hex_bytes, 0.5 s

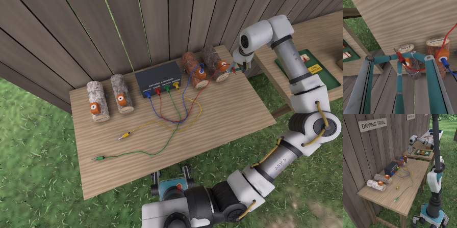R 344 640 513, 19 94 28, -88 3 48, 14, tips 0 -11 198, 15 6 199, -13 6 199. Base. Camera 847, 0 93 36, 100 0 0

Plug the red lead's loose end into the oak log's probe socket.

62C9327B546C821C66FF5800800800800800800800800800800800800
